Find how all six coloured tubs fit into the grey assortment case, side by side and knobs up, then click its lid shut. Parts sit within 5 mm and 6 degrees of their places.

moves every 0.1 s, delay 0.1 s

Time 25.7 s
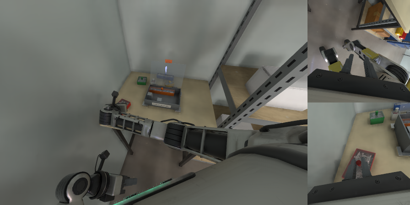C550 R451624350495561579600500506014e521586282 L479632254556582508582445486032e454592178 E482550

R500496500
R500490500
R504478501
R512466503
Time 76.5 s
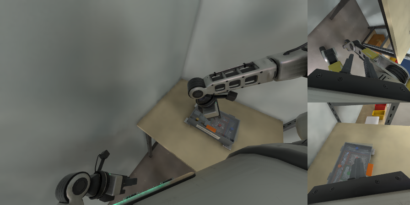C550 R578603307569570483476500403000e602527303 L479632254556582508582445486032e454592178 E482550

R494525493
R497519496
R498515497
R498513498e494504504
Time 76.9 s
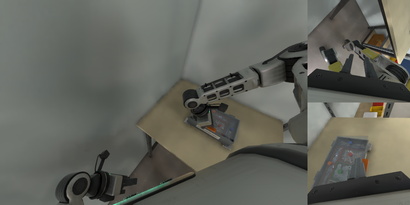C550 R576613304569570482475500403000e597533307 L479632254556582508582445486032e454592178 E482550

R498511498e494502504
R499506499
R500502500
hold
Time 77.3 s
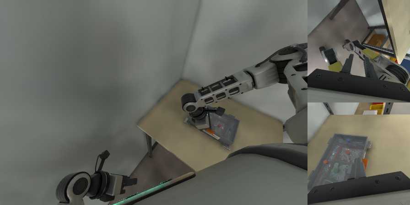C550 R575617303568571482475500403000e595535308 L479633254556582508582445486032e454592178 E482550

hold
R499485501500500500540
R499469502
R497460505
R496458506
